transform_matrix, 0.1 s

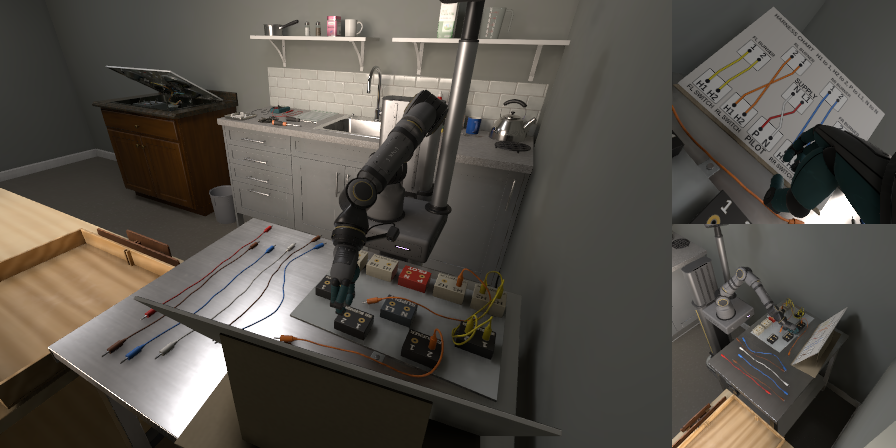R 611 131 191, 21 12 -97, 97 11 23, 11, tips 14 23 91, 14 56 91, 5 36 62. Base. Camera 1021 322 621, -78 -40 -49, -47 88 1
matrix: -0.138 0.967 0.213 0.611 0.986 0.114 0.123 0.131 0.094 0.227 -0.969 0.191; gripper: 0.011; thumb: 0.014 0.023 0.091; index: 0.014 0.056 0.091; middle: 0.005 0.036 0.062
base: 0.000 0.000 0.000

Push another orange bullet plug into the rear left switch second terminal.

matrix: -0.225 0.953 0.201 0.640 0.899 0.283 -0.334 0.060 -0.375 0.106 -0.921 0.189; middle: 0.005 0.037 0.062
